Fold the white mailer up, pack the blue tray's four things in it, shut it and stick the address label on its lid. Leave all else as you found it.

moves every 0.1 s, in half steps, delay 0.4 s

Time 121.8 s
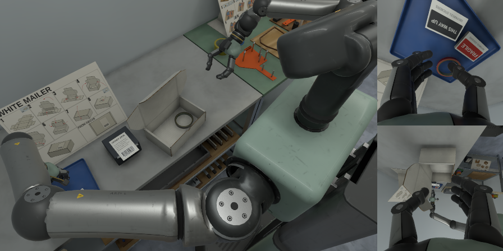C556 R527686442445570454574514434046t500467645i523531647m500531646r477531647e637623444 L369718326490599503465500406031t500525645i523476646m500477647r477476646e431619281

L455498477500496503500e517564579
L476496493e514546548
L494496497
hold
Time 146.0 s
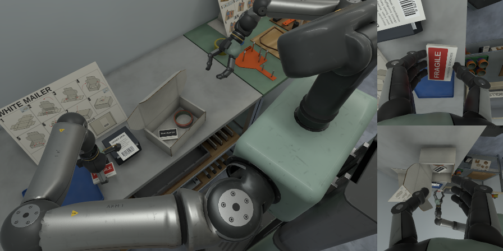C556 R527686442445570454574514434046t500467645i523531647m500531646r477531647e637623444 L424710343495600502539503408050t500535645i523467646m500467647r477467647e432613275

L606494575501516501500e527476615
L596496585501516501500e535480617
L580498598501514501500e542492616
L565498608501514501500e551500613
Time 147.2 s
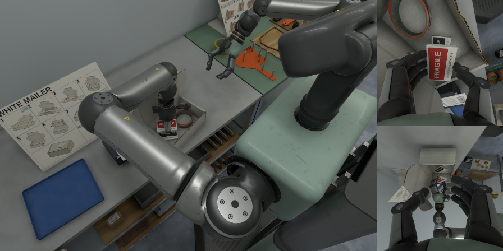C556 R527686443445570454574514434046t500467645i523531647m500531646r477531647e637623444 L476720396493600504511505401050t500535645i523467646m500467647r477467647e450618334

hold
hold
hold
hold
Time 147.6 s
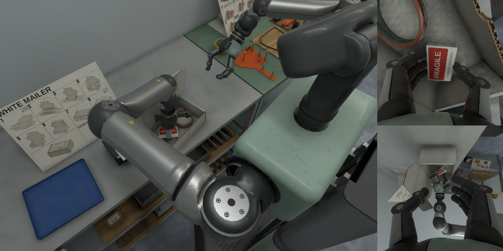C556 R527686443445570454574514434046t500467645i523531647m500531646r477531647e637623444 L475731396493600505510506401050t500535645i523467646m500467647r477467647e451624335

hold
L499498496
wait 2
R499498499 Lt500488498i500507499m500507499r500508498
R493498504499500499500t500504500i500496500m500496500r500496500 Lt500494499i500503499m500503499r500504499
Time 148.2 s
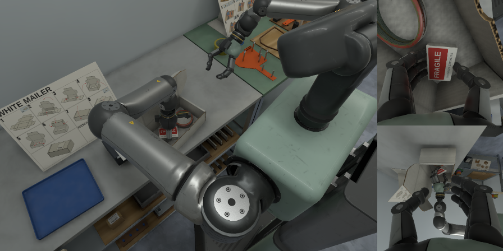C556 R527686443445570454574514434046t500467645i523531647m500531646r477531647e637623444 L475731396493600505510506401050t500535645i523467646m500467647r477467647e451624334

R486498508499500496500t500505500i500495500m500495500r500495500 L500496497t500501500i500500501m500499500r500499500
R483498511497500494500t500505500i500495500r500495500 Li500499500
R484496513497500494500t500505500i500495500m500495500r500495500e467488516 L500496497m500499500r500499500
R486496511499500496500t500502500i500499500m500499500r500499500 L500494497t500501500i500499500m500499500r500499500
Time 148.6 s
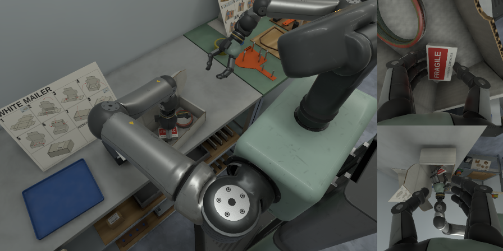C556 R527686443446570453574513434045t500468645i523530647m500530646r477530647e636623445 L475731395493600505511506401051t500535645i523467646m500467647r477467647e450624334

R486496511499502496500t500509498i500495499m500496499r500496499 L501486496i500498500m500498500r500498500
R484498513499502496500t500502500i500498500m500499500r500498500 L501450496t500503500i500497500m500497500r500497500
R484498513499500496500t500505499i500497500m500498500r500497500 L499412496501502501500m500497500r500496500
R486498511497500494500t500499501i500500501m500500501r500500501 L492400489504512501500r500497500
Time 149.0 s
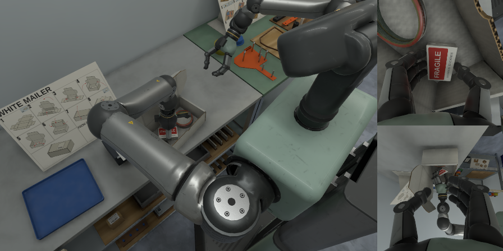C556 R523686447448571452574509434034t500473645i523525647m500524646r477525646e630621447 L475731395493600505511506401054t500537645i523465647m500465647r477466647e450623334

R483496511497500494500i500501500 L486406477508526503500
R483496511499500496500i500501500 L476434465513540507500
R483498511499500496500 L469464455517552509500e461468418
R484498513499502496500 L466480452518558510500
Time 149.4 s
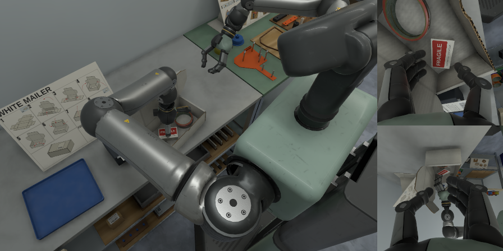C556 R520686450451572451574505433028t500477644i523522647m500523646r477522646e623621449 L475715395492599507506508401059t500539645i523463647m500463647r477462647e448614330

R484496513500502494500 L466482452521560510500
R484498513497500494500 L466482452521560510500
R483498511497500494500 L466480455520558509500
R484498513499500496500 L465482456518558510500
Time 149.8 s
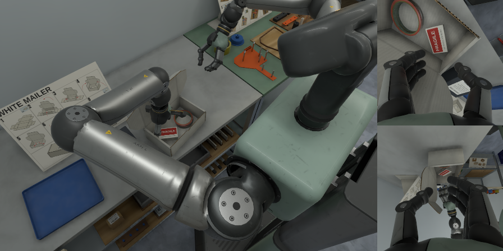C556 R516686453453572450574501433030t500476645i523523647m500523647r477523647e617620451 L468705387491597522470519407060t500540645i523463647m500462647r477462647e440606312

R484498513499500496500 L465480459521560510500e490512380
R483498511497502494500 L465478465521560510500
R483498508499502496500 L462478473521560510500
R483498508499500496500 L460478483521560510500
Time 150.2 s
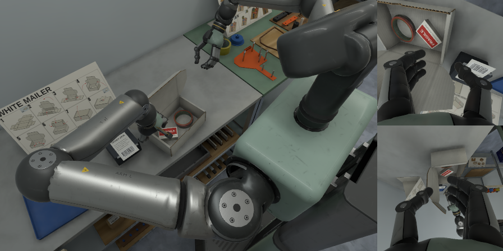C556 R512685456456573448574497433030t500476645i523523647m500523647r477523647e609618452 L460701377498592539431527433060t500540645i523463647m500462647r477462647e433608286

R480498508499500496500 L459476490521560510500
R479498504499500496500 L459474499520560511500
R480500500 L460474506520558511500e501492496
R482498496 L459470513521558510500
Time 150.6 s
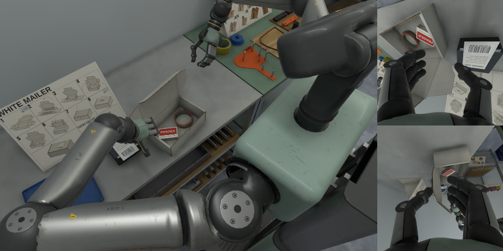C556 R509685459458574447573493432030t500476645i523523647m500523647r477523647e601617452 L452696372512585551407528474060t500540645i523463647m500462647r477462647e434612264

R484498490 L458468517521560510500
R484498487 L458470520520558511500
R484500487500500500500 L460472520520554511500
R492500492 L477482511513534507500
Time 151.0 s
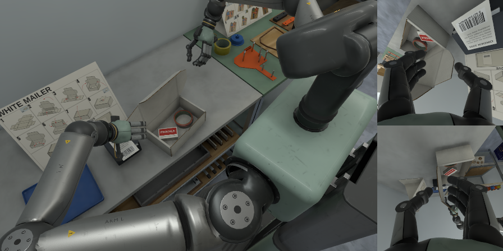C556 R504685459460574447573491432030t500476645i523523647m500523647r477523647e595616452 L443690373530578555405521522060t500540645i523463647m500462647r477462647e434611261

R499498496
hold
L503498497500500500500
hold
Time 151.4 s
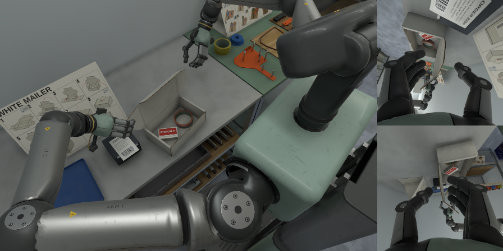C556 R500686458460574447573491432030t500476645i523523647m500523647r477523647e593617452 L436685377544574551418509557060t500540645i523463647m500462647r477462647e433608269

hold
hold
hold
hold
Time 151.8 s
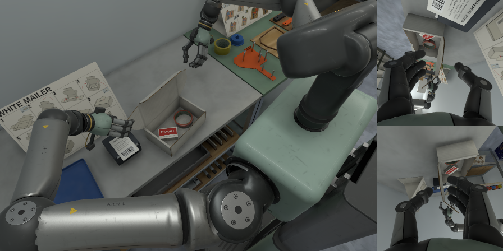C556 R501685457460574447573491432030t500476645i523523647m500523647r477523647e593617452 L436685377544574551419509558060t500540645i523463647m500462647r477462647e433608270

L504498499
hold
hold
hold
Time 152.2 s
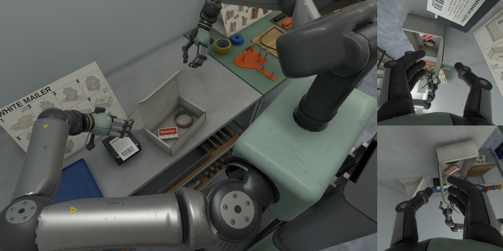C556 R500685457460574447573491432030t500476645i523523647m500523647r477523647e593617452 L436685377544574551419509558060t500540645i523463647m500462647r477462647e433608270

R492514486 L510514510t500497500i500503500m500504500r500504500
R483528472500502500500 L518530524501502501500t500493500i500507500m500507500r500507500
R479536467501502501500 L523536531t500490500i500510500m500510500r500510500
R480536472 L521534530500502503500t500488500i500512500m500511500r500511500
R480536469501502501500 L523536528t500498500i500501500m500501500r500501500e497510540
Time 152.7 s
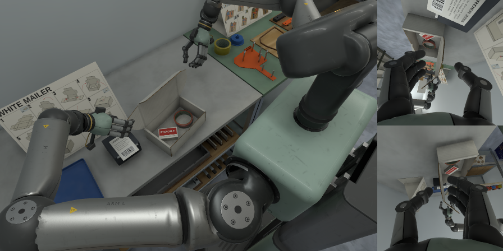C556 R500686457460574447573491432030t500476645i523523647m500523647r477523647e593618452 L436685377544574551419509557060t500540645i523463647m500462647r477462647e433609271

R482532470499506499500 L520532525500496500500t500494499i500503499m500503499r500504499
R492516480487526484500 L516516513487476484500t500498500i500502500m500503500r500503500
R501498487475546469500 L508498500475456469500t500495500i500505500m500505500r500505500
R508490492469556460500e501504499 L507490493469444463500t500497500i500501500m500501500r500501500
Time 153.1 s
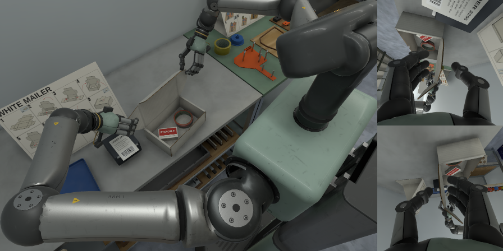C556 R495694451459575447572492432030t500476645i523523647m500523647r477523647e592623452 L440693384544575550420508559039t500530645i523473647m500473647r477472647e432612278

R511490492468558462500 L511490492466442463500t500492498i500504499m500503499r500504499
R513490484472562469500 L520492489472440466500t500499500i500501500m500501500r500502500
R517494475476564473500 L528494486477436472500t500498500i500502500m500502500r500502500
R520492466477568477500 L535492487482430473500t500495499i500503500m500503500r500503500e503516455
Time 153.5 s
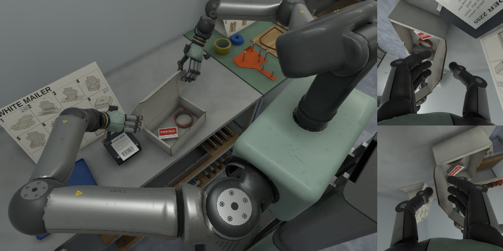C556 R494697447458574448551472419030t500476645i523523647m500523647r477523647e593626452 L443696386544574550411528537033t500527645i523476646m500476647r477475647e432615278

R517492460477570480500 L541492490486428475500t500497500i500501500m500501500r500502500
R509494458476572484500r500499499 L544494499487430476500
R500496458475570486500t500502499 L542494506489430475500t500498499r500501499
R492496458473570487500 L540496514492430472500t500499499i500499500m500499500r500500499
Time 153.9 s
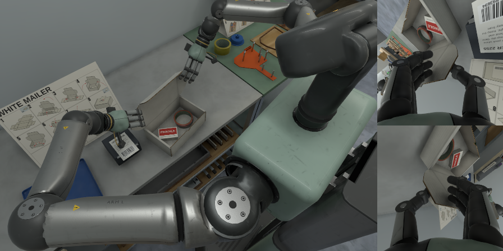C556 R496695444452575454501448414031t500475645i523523647m500523647r477524647e606632452 L447695384537575555416552487029t500524644i523477646m500477646r477477647e432619270

R484498459475570489500t500503499e506508497 L537498520493430473500r500499500e499504530
R476498459475572491500r500499500e496502501 L537498528494428475500t500500501i500498500m500499500e494498554
R470498462476568493500t500503499e473512504 L534498534497432475500t500498500i500499500r500501500e496498569
R480498475484542496500t500504499 L521500524499458484500t500496500i500501500m500501500
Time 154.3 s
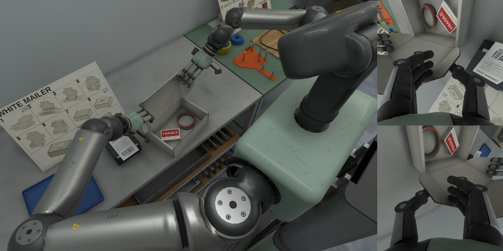C556 R498694436440575471452438438032t500473645i523523647m500523647r477523646e616636450 L455694385518575564447562443028t500524644i523478646m500478646r477478646e432622266

hold
Lt500497499i500502500m500502500r500502500
Rr500501501
Lt500502500i500499500m500498500r500499500
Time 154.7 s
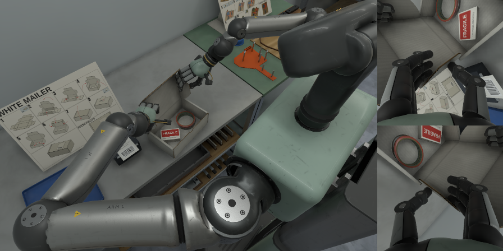C556 R493694428435575490427434480031t500474645i523523647m500523647r477522646e613637451 L462694391500575566493566425029t500524645i523477646m500477646r477477646e431622277

R504502504508484503500t500499500i500504500m500503500r500504500 L497500494503516508500t500505501i500496501m500495501r500495501
R508506517527452510500t500495500i500507500m500507500r500507500 L484504487506550528500t500510501i500492501m500492501r500492501
R514508528541426516500t500489500i500510500m500510500r500510500 L473508479508574542500t500513500i500490500m500490500r500490500
R517510531545416517500t500488500r500508500 L469510477508584548500t500514500i500491500m500491500r500491500
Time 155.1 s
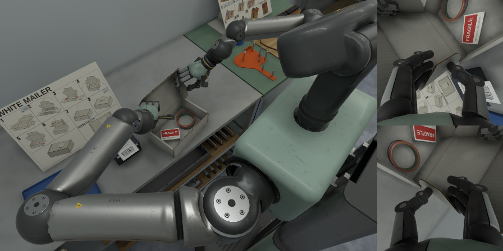C556 R492694428435575491427434482031t500475645i523523647m500523647r477523647e613637451 L462694391498575566495566425026t500523644i523479646m500479646r477479646e431622277

R517510531547414516500t500489500 L470510479508586548500t500511500e503490477
R516510533547416516500t500495500e483484506 L472508480508584548500t500502500e500482489
R525502525540426520500t500499500 L477504472514576542500t500498500e503488480
R544494513524442527500t500502500 L493496453524558527500
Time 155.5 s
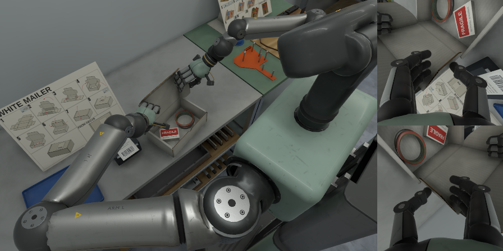C556 R494695432435573480447438442044t500469645i523531647m500531647r477531647e617637450 L458695388508573567452562438045t500533645i523471647m500470647r477471647e432623268

R554494503511450537500 L503492443535548516500t500497500
R545496503507446547500 L503496452545554514500
R530502510507440552500 L494504469551560517500
R520508517508438554500 L487508479554564517500
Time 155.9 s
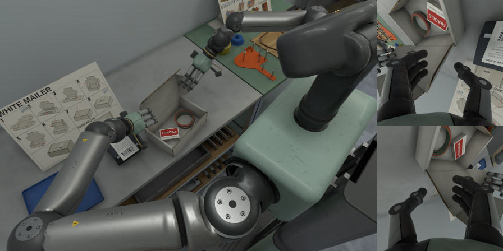C556 R499697438440573466500458409053t500463645i523533647m500533647r477534647e619634450 L453697383524573564410542485054t500538645i523467647m500466647r477467647e433621261

R508506525508440551500 L477504489549560516500
R491496537507450544500 L463496503541550513500
R474486548504460535500 L448488515533540510500
R459482555501474521500 L436484530521526507500
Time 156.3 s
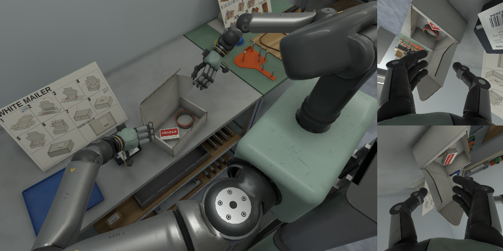C556 R508696439437553443551472418052t500464645i523534647m500534647r477534647e621636449 L453696374545553572411527536052t500536645i523467647m500466647r477466647e436627253

R459482549503486511500 L445484530510514504500
R477488525 L473490516504504501500
hold
hold
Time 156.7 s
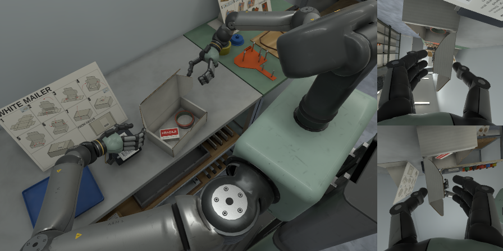C556 R505695448447538425580495441052t500464645i523534647m500534647r477534647e597633452 L444695376565539565428505569052t500536645i523467647m500466647r477466647e433629265

hold
L500498500
L499500501
R499500499 L496500501
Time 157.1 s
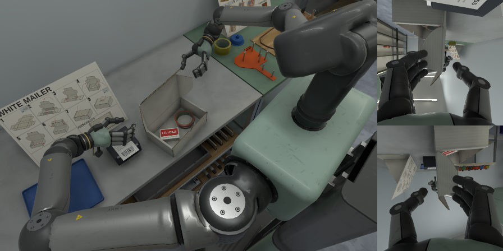C556 R500694454448537423583498444052t500464645i523534647m500534647r477534647e591631452 L438693379567537564431501572052t500536645i523467647m500466647r477466647e432629269

hold
hold
hold
hold
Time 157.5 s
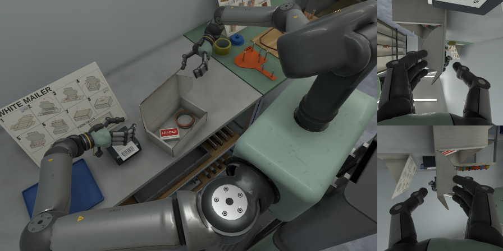C556 R500694454448537423583498444052t500464645i523534647m500534647r477534647e590631452 L438693379567537564431501572052t500536645i523467647m500466647r477466647e432629269

R492504477501496501500 L523504509
R480508458501492504500 L544508518501502501500e499500516
R473496453510484516500 L545498528511512511500e499494530
R470482462518476530500 L535482535524522524500e494490542
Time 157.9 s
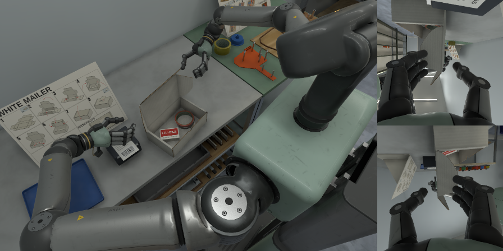C556 R500694454448538423583498444052t500464645i523534647m500534647r477534647e590631452 L438693379567537564431501572052t500536645i523467647m500466647r477466647e432629269

R470474467524472535500 L528476537531526531500e499482544
R473474467527472538500 L527474535532528533500e497474548
R477474466530474538500 L528472528531526537500
R484474467532476535500 L528472523530524538500
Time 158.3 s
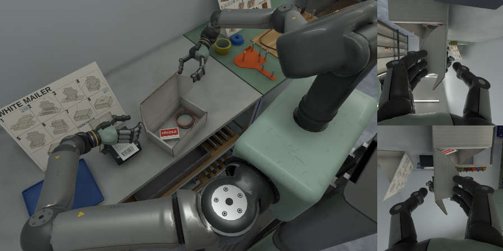C556 R495694446452538420587508452052t500464645i523534647m500534647r477534647e587631452 L445693384569537562435493576052t500536645i523467647m500466647r477466647e432627274

R489472469534478534500 L528472517528524540500
R492474466531480534500 L531476514528522540500
R513492462530488533500r500499499 L540490494527512535500e501478484
R537508458527498533500 L548506472527504533500e500496449
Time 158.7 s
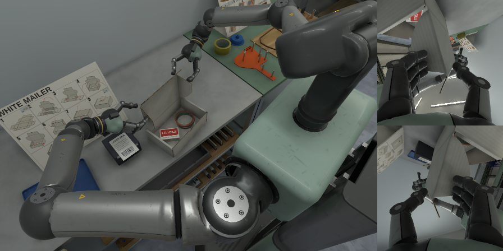C556 R490689439458542419588541476052t500464645i523534647m500534647r477534647e586625452 L451688391570542557458460581052t500536645i523467647m500466647r477466647e431620281

R550514456525502531500r500501500e595506502 L552514459525500531500e501512436
R548518458525502531500e586506496 L551518460524498530500i500499500e503520438
R535530468518502524500r500503501 L537530469518496524500r500501499e503530455
R525546477514504517500 L525548477513496518500e500538469
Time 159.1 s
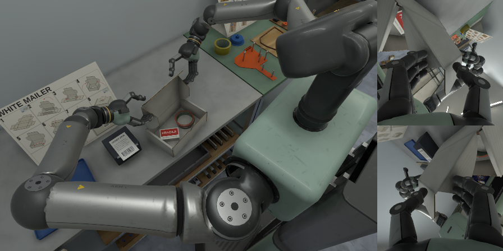C556 R490686432456550425576565499052t500464645i523534647m500534647r477532646e597621453 L458685392565550558484435574052t500536645i523467647m500466647r477465647e432614277

R521554484516506516500 L518554482511494517500
R523556483518506518500m500500499r500504501 L521552482514494520500
R525548477523504525500 L527544479521496527500
R527542476527504533500r500504501e527516496 L530538476527498533500e509546466
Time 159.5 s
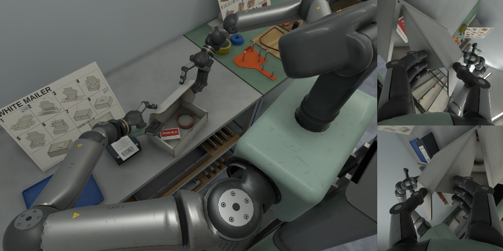C556 R500691425445552434562578510053t500464645i523534647m500534647r477532646e612623452 L467691384553552567498422563053t500536645i523466647m500466647r477466646e433620266

R518522484517502523500m500499500r500503501e528514492 L518520484518500521500r500501501e507536473
Rr500501500 L506506492507500507500
R501502499 L500500500
Rt500502501r500499500
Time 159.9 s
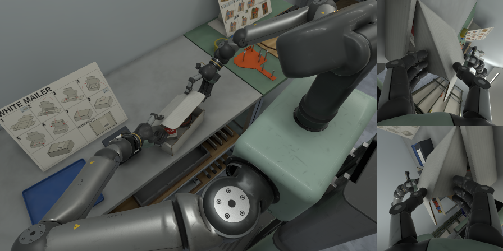C556 R504703421435551445549585521054t500464645i523534647m500535646r477534647e622627450 L471702381541552575511415552052t500536645i523466647m500466647r477466646e434628259

Rm500498501r500499500
Rm500497501
Rt500502500i500501500m500498501
Rt500499500i500503500m500501500r500502500 L501500499t500504500i500496500m500496500r500498500
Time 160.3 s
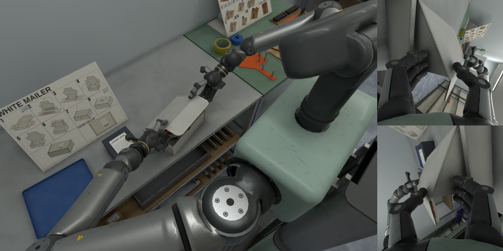C556 R506704420431550447543587525054t500463645i523534647m500535646r477535647e624629449 L473704380538550578517413547052t500536645i523466647m500466647r477466647e434630258

Rt500499499m500502500 L500504497503504497500t500507500i500493500m500493500r500493500
R506494517494510489500t500499499 L500506497503506497500t500510500i500490500m500490500r500488500
R511484548483526472500t500499499m500502500 L500504497503506497500t500510500i500491500m500491500r500486500
R515476566477538460500i500501500 L500504497503506497500r500489499
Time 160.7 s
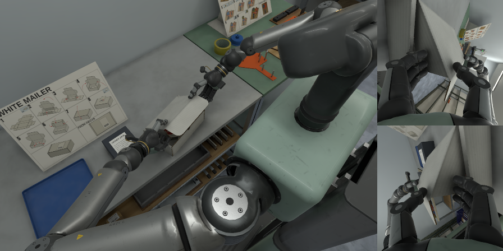C556 R506705420431550447543587525054t500463646i523534647m500535647r477535647e624629449 L473704380538550578517413547053t500536645i523465647m500465647r477465647e434630258

R515476564477540455500 L503506497503508497500t500505500r500492499
R514474542482542453500 L501506499503508497500m500498500r500499500
R507470513487542453500 L500506497503506497500r500503501
R503466486493540453500 L499504496503506497500r500505501
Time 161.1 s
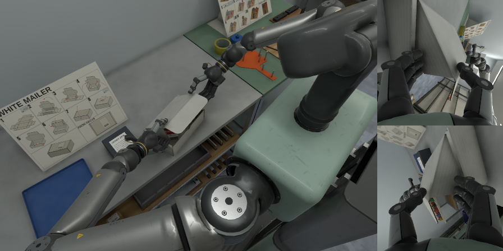C556 R508702429432557454561579507057t500462645i523536647m500537647r477536647e627627448 L472705379543547577517412545074t500547645i523455647m500455647r477451647e434631258

R501464467497540449500 L499504496503506497500r500504500
R499466456500540449500e428448515 L500504497503506497500t500497500r500499500
R496466448500542449500e402438513 L500504497t500493500i500502500m500502500r500500499
R490468439506540452500e383434507 L500504497501502499500t500491500i500502500m500503500r500501500
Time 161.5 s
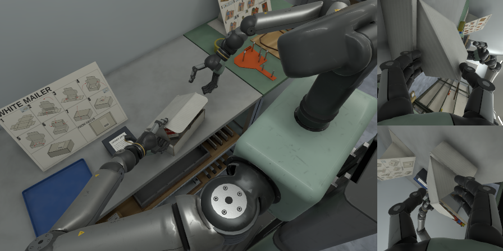C556 R510696434442575467582553476058t500462645i523537647m500537647r477536647e625621449 L472707379548545575517411542080t500551645i523454647m500453647r477451647e434632260

R482472425510534456500e361434497 Lt500492500
R473480414514526466500e353442486 L501502499i500501500m500502500
R468490411518514482500e364454474 Lt500496500
R466496409520506492500e371462464 Lt500497500m500501500
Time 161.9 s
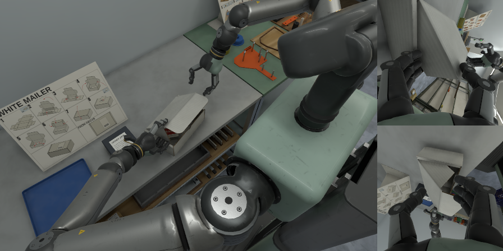C556 R509689424465592482584522450058t500462645i523537647m500537647r477536647e607609451 L472707379551543575517410540077t500549645i523457647m500455647r477453646e434632261

R465498408520504494500e367468452 Lt500498500i500499500r500499500
R463500409520502494500e370452432 Lt500499500
R465500414520502494500e376444412 Li500498500m500499500
R475498435516502496500e410460426
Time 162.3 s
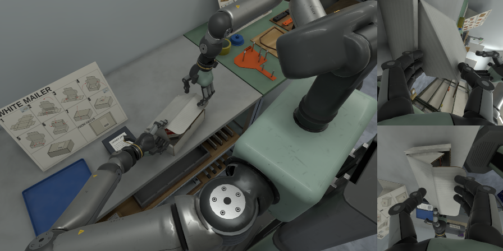C556 R502687405479598499579516441058t500462645i523537647m500537647r477536647e578598446 L472707379551543574517410540074t500547645i523458647m500456647r477454647e434632261

R492498472e463490469
Lt500499500
hold
R504500501
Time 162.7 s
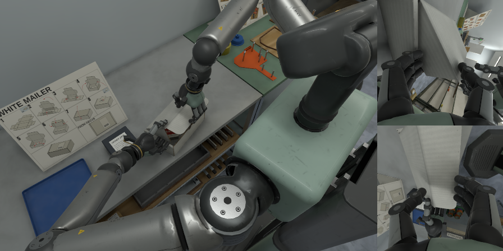C556 R495687388483598513579521442058t500462645i523537647m500537647r477536647e552588430 L472707379551543575517410540074t500548645i523458647m500456647r477454647e434632261

hold
hold
R504496499
hold
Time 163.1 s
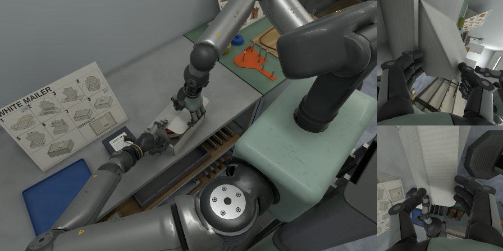C556 R495687387483598513579521442058t500462645i523537647m500537647r477536647e552588429 L472707379551543575517410540074t500548645i523458647m500456647r477454647e434632261

hold
hold
R503502500501500501500m500499500r500499500 L503502500
R500518506510500513500t500504500i500496500m500496500r500497500 L503508500t500499500i500498500
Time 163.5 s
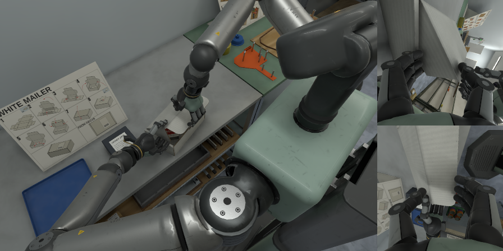C556 R495686387483598513579521442058t500462645i523537647m500537647r477536647e552588429 L472707379551543575517410540074t500548645i523458647m500456647r477454647e434632261

R499532513517498523500t500505500i500497500m500497500 L504516501t500501500i500496500m500498500r500498500
R500534511520498528500t500501501i500499500m500499500r500499500 L504516501t500501500i500494500m500496500
R499532507521500530500t500501500i500499500m500499500r500499500 Lt500501500i500492500m500493500
R496532507521500530500t500501500i500499500m500498500e453500459 Li500489500m500491500r500494500
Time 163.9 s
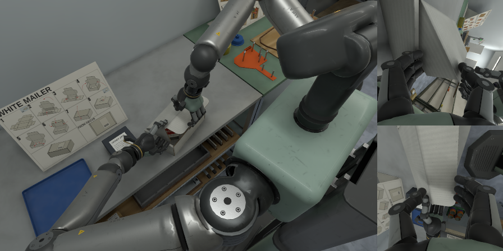C556 R494688388479596516578526443056t500462645i523536647m500536647r477536647e551588429 L472708379551543575517410540074t500548645i523458646m500457646r477455647e434633261

R493530510520500528500r500499500e448492445 Li500487500m500490500r500492500
R486530514517500523500r500498500e453508456 Li500485500m500488500r500491500
R479532518511500514500e466524477 Li500484500m500487500r500490500
R476530521499500499500 Li500482500m500486500r500489500
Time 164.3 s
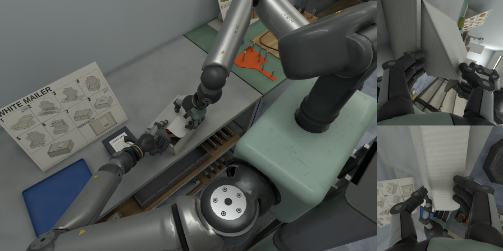C556 R493696390459586530570551450052t500464645i523534647m500534647r477534647e543591424 L472708379551543575517410540073t500550645i523461646m500459646r477457646e434633261

R479528518490500487500 Li500481500m500485500r500489500
R492526511497500497500r500499500 Li500480500m500485500r500489500
R503526500508500511500m500499499 L503516500499500499500i500479499m500484499r500489499
R511526494514500520500 Li500479499m500484499r500489499
